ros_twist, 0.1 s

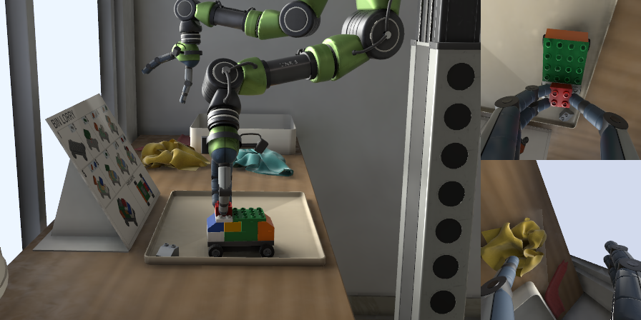R 623 -369 254, 58 -5 -81, 78 -25 57, 126, tips 0 -75 146, 12 74 147, -12 74 147. L 412 411 103, 2 -5 -100, -10 99 -5, 25, tips 0 20 144, 12 -22 146, -12 -22 146. Base. Camera 360 1599 453, 2 -98 -22, -100 -2 1

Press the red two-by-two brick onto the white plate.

right_twist: {linear: {x: -0.001, y: -0.004, z: -0.001}, angular: {x: 0.00, y: 0.00, z: 0.00}}
right_gripper: {position: 0.126}
right_thumb: {thumb_x: 0.000, thumb_y: 0.000, thumb_z: 0.000}
right_index: {index_x: 0.000, index_y: 0.000, index_z: 0.000}
right_middle: {middle_x: 0.000, middle_y: 0.000, middle_z: 0.000}
left_twist: {linear: {x: -0.002, y: -0.003, z: -0.012}, angular: {x: 0.00, y: 0.00, z: 0.00}}
left_gripper: {position: 0.010}
left_thumb: {thumb_x: 0.000, thumb_y: 0.000, thumb_z: 0.000}
left_index: {index_x: 0.000, index_y: 0.000, index_z: 0.000}
left_middle: {middle_x: 0.000, middle_y: 0.000, middle_z: 0.000}
cmd_vel: {linear: {x: 0.000, y: 0.000}, angular: {z: 0.00}}
